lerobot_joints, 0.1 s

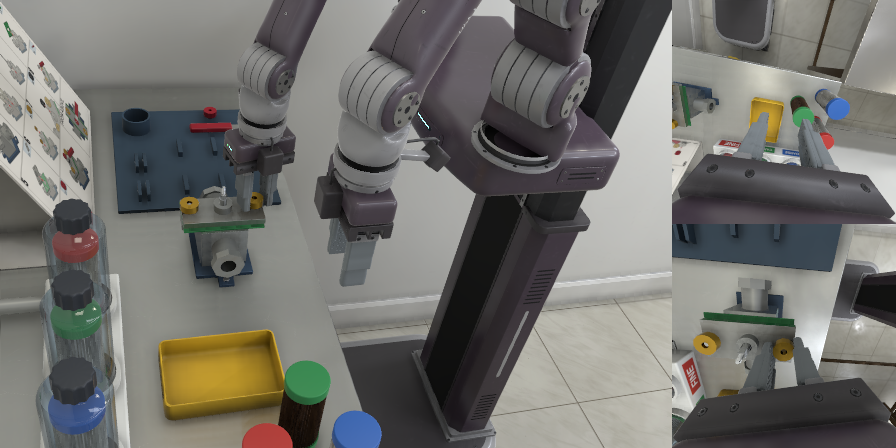R joints -37 37 32 80 0 31 -69, 403 70 961, 0 0 -100, -96 -27 0, 28. L joints 31 19 5 117 -1 39 -29, 357 367 1112, -1 0 -100, -2 100 0, 43. Torso joints 822. Base. Camera 607 945 1698, -28 -71 -65, -96 25 14
{"right_j1.pos": -37.0, "right_j2.pos": 36.6, "right_j3.pos": 32.1, "right_j4.pos": 79.9, "right_j5.pos": -0.1, "right_j6.pos": 31.2, "right_j7.pos": -68.5, "right_grip.pos": 29, "left_j1.pos": 30.7, "left_j2.pos": 19.0, "left_j3.pos": 5.1, "left_j4.pos": 117.2, "left_j5.pos": -0.5, "left_j6.pos": 38.7, "left_j7.pos": -29.4, "left_grip.pos": 46, "t1.pos": 821.7, "forward.pos": 0.0, "left.pos": 0.0, "turn_left.pos": 0.0}

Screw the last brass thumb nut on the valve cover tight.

{"right_j1.pos": -36.9, "right_j2.pos": 36.5, "right_j3.pos": 32.2, "right_j4.pos": 80.1, "right_j5.pos": -0.2, "right_j6.pos": 31.1, "right_j7.pos": -39.0, "right_grip.pos": 0, "left_j1.pos": 30.7, "left_j2.pos": 18.9, "left_j3.pos": 5.1, "left_j4.pos": 117.3, "left_j5.pos": -0.5, "left_j6.pos": 38.7, "left_j7.pos": -29.4, "left_grip.pos": 46, "t1.pos": 821.7, "forward.pos": -0.1, "left.pos": -0.1, "turn_left.pos": 0.0}
